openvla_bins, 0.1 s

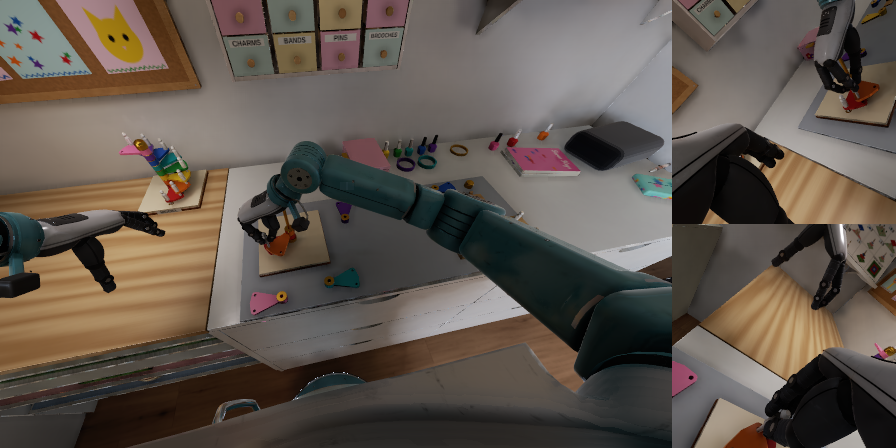R -165 30 529, -4 62 78, -100 -6 0, 3, tips 15 36 124, 24 52 126, 6 56 125. L -372 59 420, 0 62 79, -22 77 -60, 96, tips 15 12 123, 21 -106 124, 4 -106 125. Base. Head -12 52. Camera 538, 0 -62 -79

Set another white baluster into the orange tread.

128 130 130 128 128 128 0 128 128 128 128 128 128 128 128 128 128 128 128 128 128 128 255 128 128 128 128 128 128 128 128 128 128 128 128 128 128
